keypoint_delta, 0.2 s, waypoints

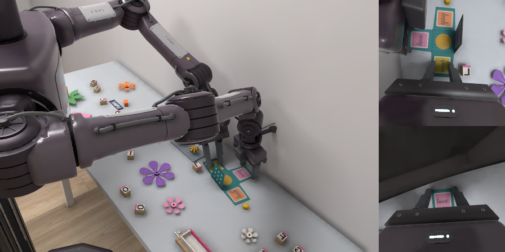R 248 719 724, 18 98 9, 45 0 -89, 55. L 135 713 744, 22 87 -43, -89 0 -45, 32. Base. Camera 733, 4 61 79, 100 -7 0

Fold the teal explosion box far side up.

R500500499501500497497500505 L501504500 B500500500
